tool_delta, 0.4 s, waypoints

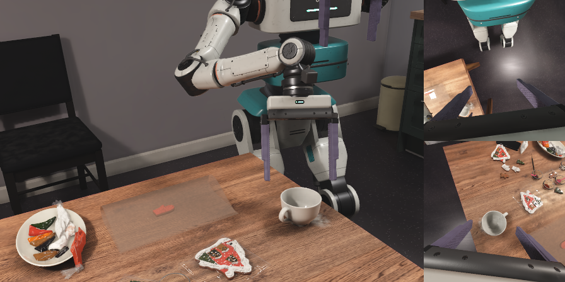R 167 447 824, -2 90 -43, -100 0 6, 125. L 334 224 1121, 0 100 0, 95 0 32, 128. Camera 1298, -2 40 92, 100 4 0

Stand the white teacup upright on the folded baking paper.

R500502577500500500500 L500500500
